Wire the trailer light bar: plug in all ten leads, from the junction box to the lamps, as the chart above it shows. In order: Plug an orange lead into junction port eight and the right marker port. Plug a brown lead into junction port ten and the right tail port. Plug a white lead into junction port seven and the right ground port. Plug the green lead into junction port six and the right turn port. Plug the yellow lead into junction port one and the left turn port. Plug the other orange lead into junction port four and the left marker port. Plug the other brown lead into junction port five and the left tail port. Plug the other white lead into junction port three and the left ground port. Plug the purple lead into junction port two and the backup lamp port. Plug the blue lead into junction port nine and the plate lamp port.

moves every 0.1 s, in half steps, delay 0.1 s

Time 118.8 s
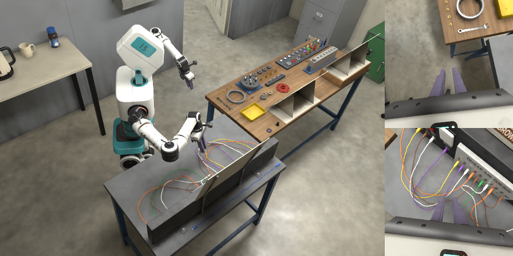C548 R539901556526596489462500408022e489829496 L521901703524596517559500419022e457824748

R446510437504524502500
R439510428505530505500
R433510423505532507500
R429510421505534507500
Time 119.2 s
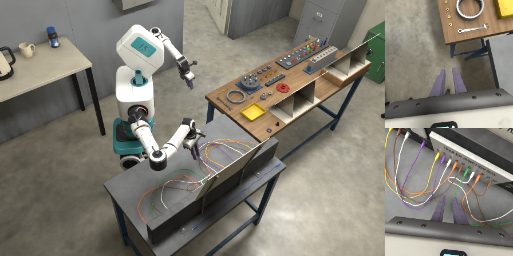C548 R526903541521597488443502418022e471836485 L521901703524596517558500419022e457824748

R428508418505534507500
R430508419503534506500
R430506419503534506500e390550496
R430504419503534506500e386556506
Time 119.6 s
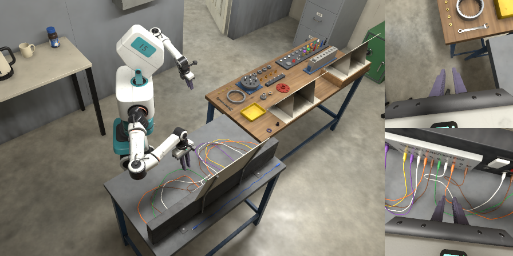C548 R510905523514598488423503436022e445847481 L521901703524596517558499419022e457824748

R430502419503534504500e393548519
R430500419503534504500e394520523
R430496417503534506500e400494526
R432490417501534506500e408472527
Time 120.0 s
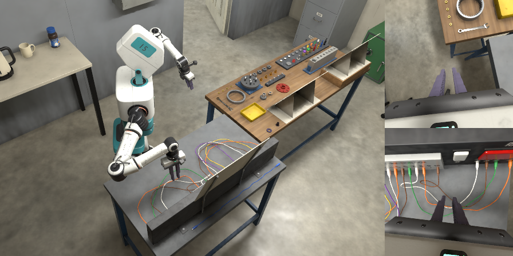C548 R494905505507599489409502458022e420853486 L521901703524596517559500419022e457824748

R434486417499534504500e416458530
R434482417499532504500e428454531
R436474417499532504500e438460530
R440466420498532502500
